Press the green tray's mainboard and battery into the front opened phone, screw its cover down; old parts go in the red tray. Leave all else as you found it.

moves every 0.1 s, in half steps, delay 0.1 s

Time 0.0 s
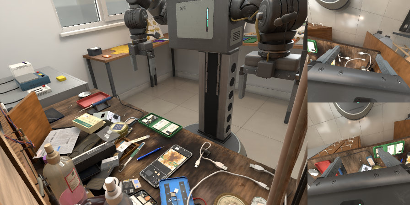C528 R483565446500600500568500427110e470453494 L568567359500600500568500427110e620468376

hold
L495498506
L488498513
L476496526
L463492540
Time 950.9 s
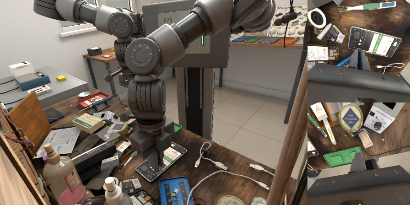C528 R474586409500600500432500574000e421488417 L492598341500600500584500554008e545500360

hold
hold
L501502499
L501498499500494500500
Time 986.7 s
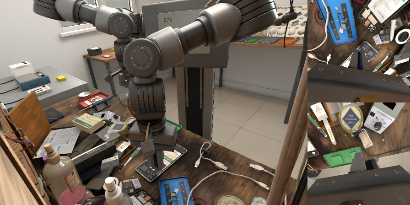C528 R474586409500600500432500574000e421488417 L492598341500600500402499522008e548509357

L500500500500380500500e500498500
L500500500500382500500e500500500
L500500500500382500500e500500500
L500500500500382500500e499496501
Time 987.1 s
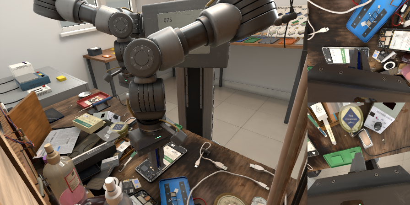C528 R474586409500600500432500574000e421488417 L492598341499600500419499441008e548509357

L500498500500382500500e500500500
L500500500500382500500e496504502
L500500500500380500500e500502500
L500500500500380500500e499496501
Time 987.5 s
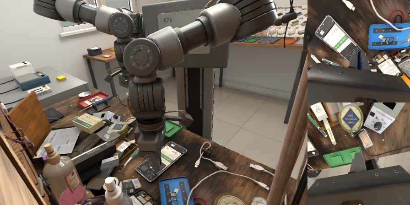C528 R474586409500600500432500574000e421488417 L492598341500600499489499401008e548509357

L500500500500382500500e500502500
L501500501500390500500e500500500
L501504501501428501500
L500504500501472501500
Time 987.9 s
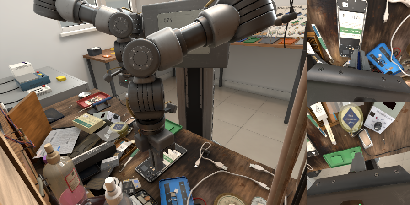C528 R474586409500600500432500574000e421488417 L492598341500600499566499425008e548509357

hold
hold
L500502500
L501500499
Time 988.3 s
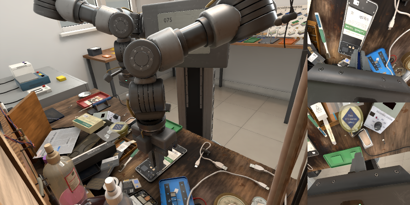C528 R474586409500600500432500574000e421488417 L492598341500600500575500434008e548509357

hold
hold
L500502500
L500504500
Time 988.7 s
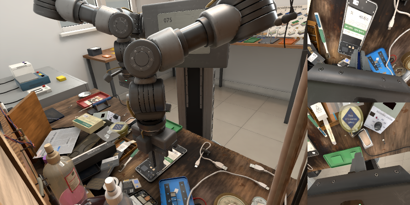C528 R474586409500600500432500574000e421488417 L492598341500600500575500434008e548509357

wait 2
L500504500500508500500
L500506500500516500500
L500508500500522500500
L500508500500530500500
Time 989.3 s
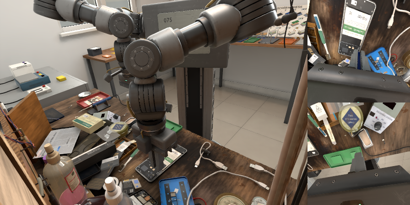C528 R474586409500600500432500574000e421488417 L492598341500600500572500430008e548509357

L500508500500558500500e492488506
L500508500500590500500e492474509
L500508500499608499500
L500508500499612499500
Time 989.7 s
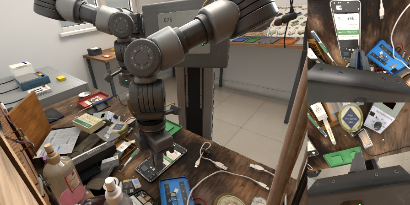C528 R474586409500600500432500574000e421489417 L492598341499600500531500405008e547504359

L500508500500614500500
L500508500500614500500e496490504
L500508500500612500500e499498501
L500508500500612500500e496502502
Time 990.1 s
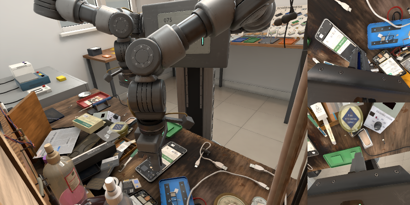C528 R474586409500600500432500574000e421488417 L492598341500600500462500407008e546501360

L500508500500612500500e496502502
L499508501500612500500e497506500
L501508501500614500500e499506499
L501508501500606500500e497504500
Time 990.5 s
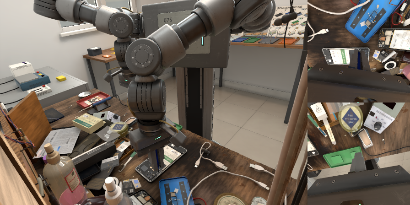C528 R474586409500600500432500574000e421488417 L492598341500600500408500461008e546501360

L501508501500568500500e499498501
L501508501500528500500e496502502
hold
hold
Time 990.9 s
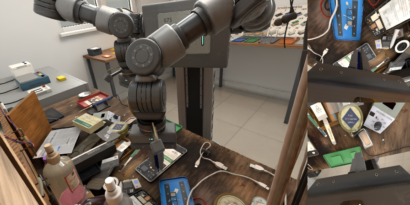C528 R474586409500600500432500574000e421488417 L492598341500600500401500510008e546500360

L500508500501548499500e499510499
L500508500500594500500e500510497
L501508501500618500500e500510497
L501508501500620500500e499508499
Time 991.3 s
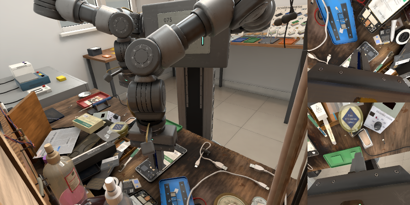C528 R474586409500600500432500574000e421488417 L492598341500600500409500541008e546501360

L501508501501620499500e496504502
L501508501501620499500e496504502
L501508501500620500500e497504500
L501508501500622500500e499506499
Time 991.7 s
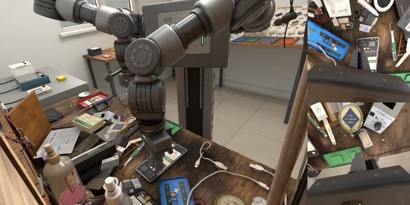C528 R474586409500600500432500574000e421488417 L492598341500600500469500595008e545501360

L501508501501620499500e501506499
L500508500501620499500e496504502
L500508500501620499500e494502503
L501508501500614500500e497504500
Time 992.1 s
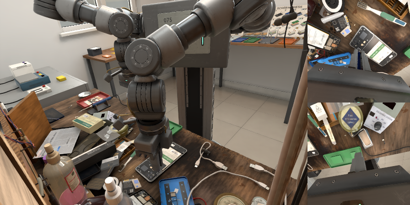C528 R474586409500600500432500574000e421488417 L492598341500600500550500586008e545501360

L501508501500574500500e501504499
Le501504499
L501508501501506499500
hold
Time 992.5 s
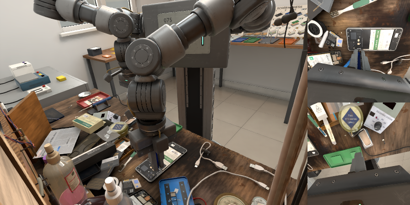C528 R474586409500600500432500574000e421488417 L492598341500600500587500549008e546501360

hold
L501504501
L501498501500494500500
L501498501500454500500
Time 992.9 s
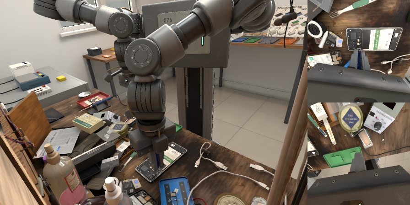C528 R474586409500600500432500574000e421488417 L492598341500600500587500549008e545501360

L500498500500412500500
L499500501500388500500
L500500500500382500500
L501500501500382500500
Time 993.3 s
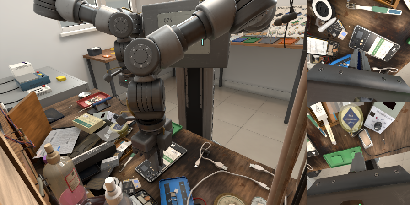C528 R474586409500600500432500574000e421488417 L492598341500600500552500586008e546504359

L501500501500382500500
L500500500500382500500e504514496
L500500500500382500500e500502500
L500498500500382500500e499494501
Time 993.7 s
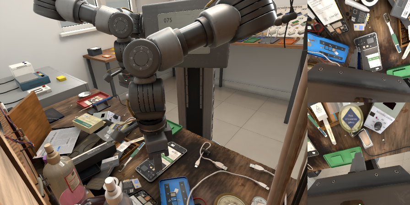C528 R474586409500600500432500574000e421488417 L492598341500600500471500596008e548509357

L499500501500382500500e500502500
L499500501500380500500e500500500
L500500500500382500500e500500500
L500498500500382500500e500498500
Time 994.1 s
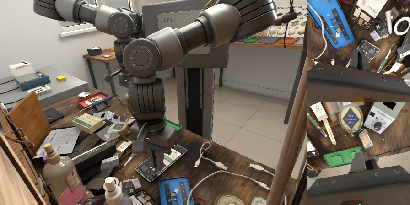C528 R474586409500600500432500574000e421488417 L492598341500600500409500542008e548509357

L500500500500380500500e500500500
L501500501500382500500e500500500
L500500500500382500500e500500500
L500500500500382500500e500500500
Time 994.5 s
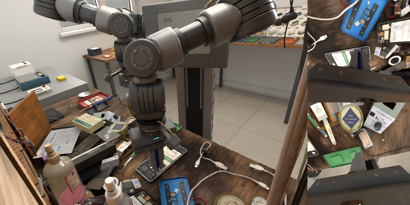C528 R474586409500600500432500574000e421488417 L492598341500600500413500451008e548509357

L500500500500380500500e500500500
L500500500500382500500e500500500
L500498500500382500500e500500500
L500500500500382500500e500502500
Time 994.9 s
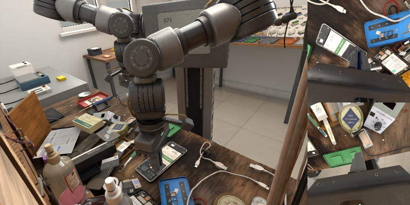C528 R474586409500600500432500574000e421488417 L492598341500600500480500402008e548509357

L500500500500382500500e499498501
L500500500500382500500e500502500
L500500500500388500500e500500500
L501504501500428500500
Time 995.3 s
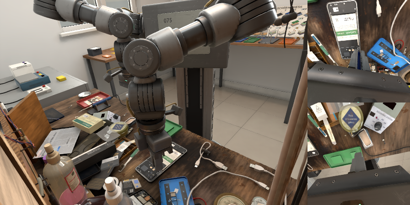C528 R474586409500600500432500574000e421488417 L492598341500600500559500419008e548509357

L500504500500472500500
L500504500
hold
hold
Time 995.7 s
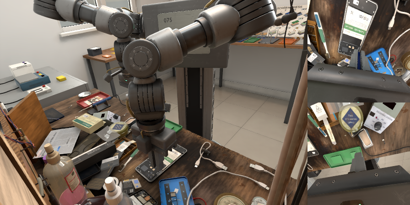C528 R474586409500600500432500574000e421488417 L492598341500600499575500434008e548509357

L500506500500508500500
L500506500500516500500
L500508500500522500500
L500508500500532500500
L500508500500566500500e496484504
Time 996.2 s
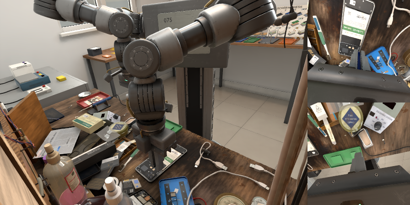C528 R474586409500600500432500574000e421488417 L492598341500600499569500428008e548509357

L500508500500602500500e493476507
L500508500500624500500e491472510
L500508500500628500500e489474512
L501508501500628500500e492480509
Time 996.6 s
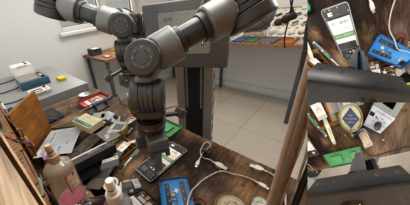C528 R474586409500600500432500574000e421489417 L492598341499600500515500401008e547504359

L501508501500626500500e497494503
L501508501499628499500e497504500
L501508501499628499500e496504502
L500508500500628500500e496502502
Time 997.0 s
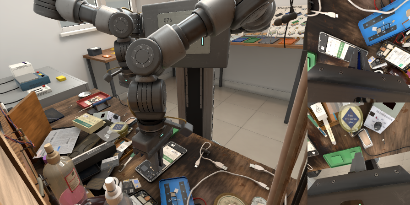C528 R474586409500600500432500574000e421488417 L492598341499600500433499426008e546501360

L500508500501626499500e499502501
L500508500500628500500e499508499
L501508501500630500500e499508499
L501508501500628500500e503506497
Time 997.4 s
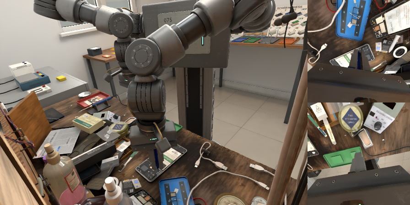C528 R474586409500600500432500574000e421489417 L492598341500600500400500506008e546501360

L500508500500628500500e499508499
L500508500500628500500e497504500
L500508500500628500500e496502502
L500508500500628500500e500502500
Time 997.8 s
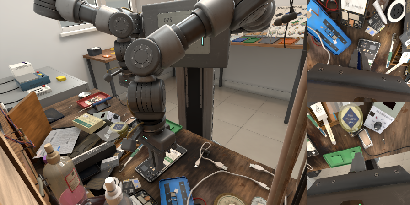C528 R474586409500600500432500574000e421488417 L492598341500600500442500582008e546501360

L500508500500628500500e499508499
L500508500501628499500e497508500
L500508500501628499500e500504500
L501508501500628500500e501502499
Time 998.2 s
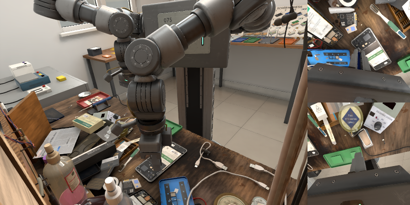C528 R474586409500600500432500574000e421488417 L492598341500600500527500596008e545501360

L501508501500620500500e501502499
L501508501501580499500e501506499
Le497508500
L501508501501508499500
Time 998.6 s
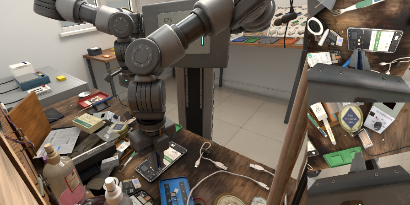C528 R474586409500600500432500574000e421488417 L492598341500600499586500551008e545501360

hold
hold
L501504501
L501498501500494500500
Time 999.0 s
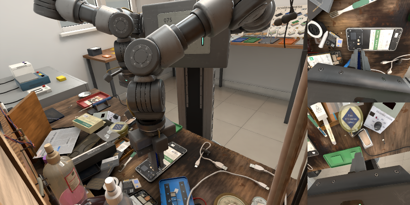C528 R474586409500600500432500574000e421488417 L492598341500600500587500549008e545501360

L500498500501454501500
L500498500501412501500
L501500501500388500500
L500500500500382500500
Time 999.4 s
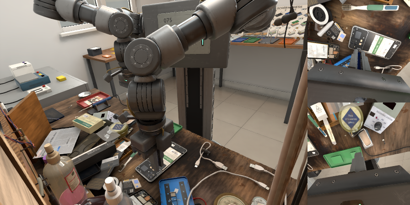C528 R474586409500600500432500574000e421488417 L492598341500600500561500579008e547503359

L500500500500382500500
L500500500500382500500
L501500501500382500500e503508497
L501500501500382500500e500498500
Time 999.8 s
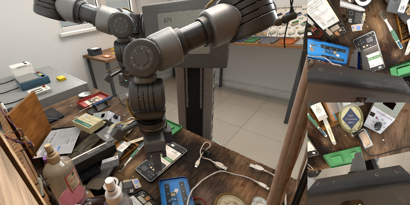C528 R474586409500600500432500574000e421488417 L492598341500600500471500596008e548509357

L500498500500382500500e499494501
L500500500500380500500e500502500
L500500500500382500500e500500500
L500500500500382500500e500500500
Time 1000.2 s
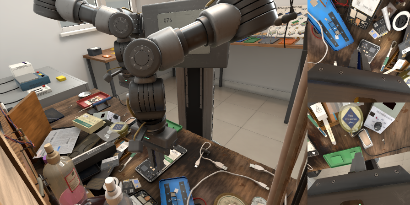C528 R474586409500600500432500574000e421488417 L492598341500600500414500551008e548509357

L500500500500382500500e500500500
L500500500500380500500e500502500
L500500500500382500500e499496501
L500500500500380500500e499496501
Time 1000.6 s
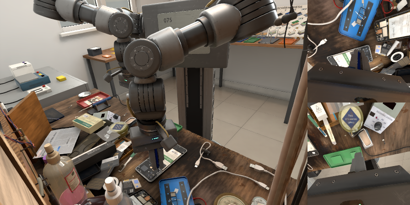C528 R474586409500600500432500574000e421488417 L492598341500600500408500460008e548509357

L500498500500382500500e500500500
L500500503501382501500e501504499
L500500500500382500500e500500500
L500500500500382500500e500500500
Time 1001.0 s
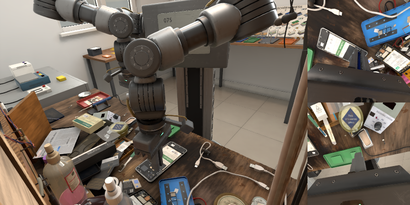C528 R474586409500600500432500574000e421488417 L492598341499600500459500409008e548509357

L500498500500382500500e499496501
L500500500500380500500e499498501
L500500500500382500500e500502500
L500500500501390501500e501504499
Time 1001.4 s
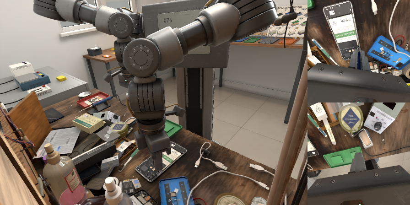C528 R474586409500600500432500574000e421488417 L492598341500600499551499414008e548509357

L500502500501430501500
L500506500500470500500
hold
hold
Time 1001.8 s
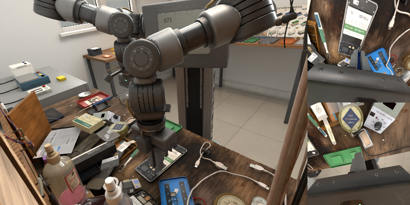C528 R474586409500600500432500574000e421488417 L492598341500600500575500434008e548509357

hold
L501506499500508500500
L501506499500516500500
L501508499500522500500e499494501
L501508499500532500500e497490503
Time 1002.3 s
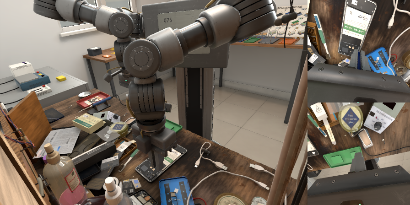C528 R474586409500600500432500574000e421488417 L492598341500600500572500431008e548509357

L500508500500566500500e496486504
L500508500499602499500e492478509
L500508500499624499500
L500508500499628499500
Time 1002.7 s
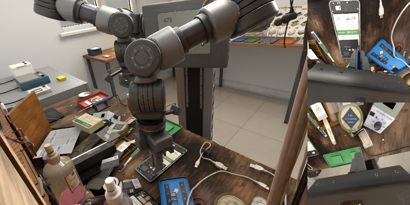C528 R474586409500600500432500574000e421488417 L492598341499600500536500407008e547505358

L501508501500628500500
L501508501500626500500e494496503
L503508500500628500500e496500502
L503508500500628500500e496500502
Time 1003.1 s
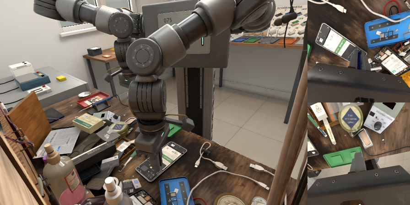C528 R474586409500600500432500574000e421488417 L492598341499600500442499419008e546501360

L503508500499628499500e496502502
L501508501499628499500e497506500
L500508500500628500500e494510500
L500508500500630500500e499510499
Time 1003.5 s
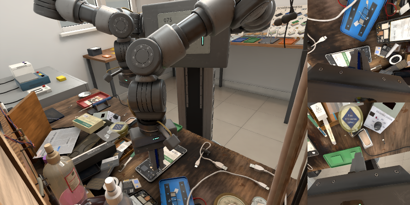C528 R474586409500600500432500574000e421488417 L492598341500600500400500494008e546501360

L500508500500630500500e499508499
L500508500500628500500e499506499
L500508500500628500500e496502502
L500508500500628500500e499502501
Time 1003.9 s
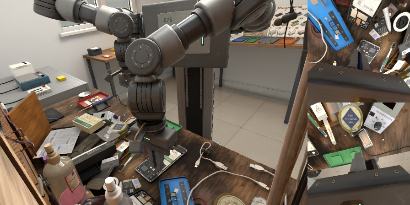C528 R474586409500600500432500574000e421488417 L492598341500600500425500567008e546501360

L500508500500628500500e500504500
L500508500500628500500e499508499
L500508500500630500500e499506499
L500508500500630500500e501504499
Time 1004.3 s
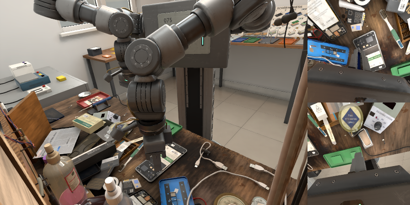C528 R474586409500600500432500574000e421488417 L492598341500600500504500600008e545501360

L501508501500628500500e497504500
L501508501501618499500e501506499
L501508501501578499500
L501508501501534499500
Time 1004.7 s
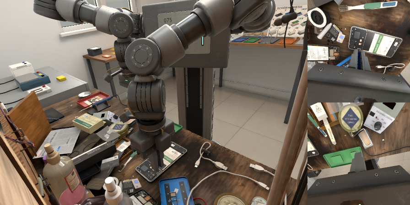C528 R474586409500600500432500574000e421488417 L492598341500600499579500561008e546501360

hold
hold
R501498496498492496500
R503494494495484493520 L500504500
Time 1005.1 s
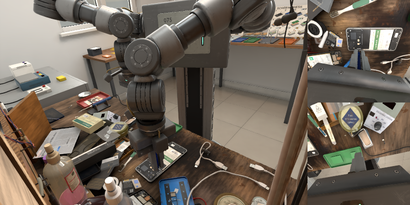C528 R474586409500600500432500574000e421488417 L492598341500600500587500549008e545501360

R504488490492470488500 L500502500
R507482487488458483500e460500534 L500496500500502500500
R508478483482446481500e454504541 L500490500
R509474481478438480500e448512547 L499482501501500501500
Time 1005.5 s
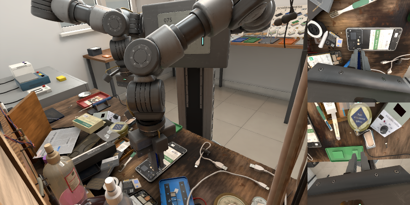C528 R475584407508600496420509559020e415489422 L492598341501600500587500549008e545501360

R511472480475434480500 L499474507503492503500
R511472480471436481500 L499470516503482506500
R511472480467436483500 L500466527506466508500
R512470481464436483500 L500464535510450512500
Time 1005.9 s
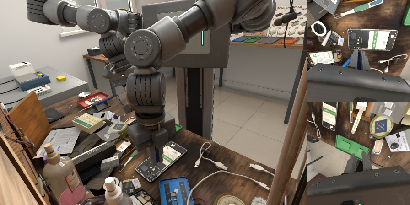C528 R477578403526596486405528515020e404492432 L492593342498600501584501554008e548498360

R511470480461438486500 L499464545515438516500
R511470480460440487500e461530548 L499468554518430516500
R511472480456442489500e464530548 L499468557522428515500
R511470480453444489500 L498468558526426513500
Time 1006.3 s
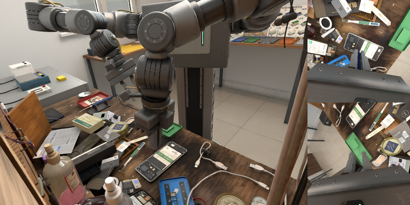C528 R479572399544587477413535465020e395499442 L492586351487599507556502583008e559497354

R509468478449446491500 L497466557529426513500
R508468480449450494500 L498468555533428511500
R508472483450456495500 L498466555534430510500
R508476486457464496500 L499468557536430508500
